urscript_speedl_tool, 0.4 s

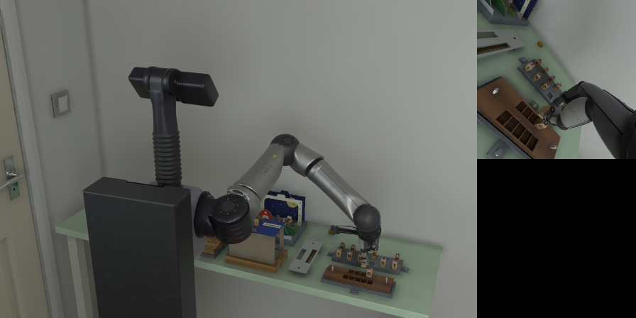R 355 839 1364, 0 100 0, 41 -1 91, 3, tips 13 27 105, 14 49 106, 6 37 55, -8 35 49. Base. Camera 917, 0 36 93, 100 1 0

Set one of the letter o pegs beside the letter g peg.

speedl(in_tool([-0.001, -0.004, 0.029, 0.00, 0.00, 0.00]), a=5)
rq_move(255)
set_thumb([0.000, 0.000, 0.000])
set_index([0.000, 0.000, 0.000])
set_middle([0.000, 0.000, 0.000])
set_ring([0.000, 0.000, 0.000])
set_base([0.000, 0.000, 0.000])
